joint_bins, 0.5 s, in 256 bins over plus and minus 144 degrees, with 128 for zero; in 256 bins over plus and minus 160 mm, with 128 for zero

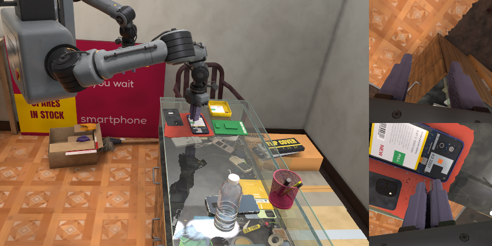R joints 116 35 -128 93 -66 20 -42, 537 -264 1031, 0 0 -100, 12 -99 0, 9. L joints 122 42 -127 109 -69 18 63, 474 253 1061, 0 -1 -100, 100 0 0, 50. Torso joints 460. Base. Camera -258 -1244 1723, 52 69 -50, 82 -56 9

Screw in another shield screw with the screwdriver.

128 127 128 127 128 128 75 0 128 128 128 128 128 128 128 136 127 128 128 128
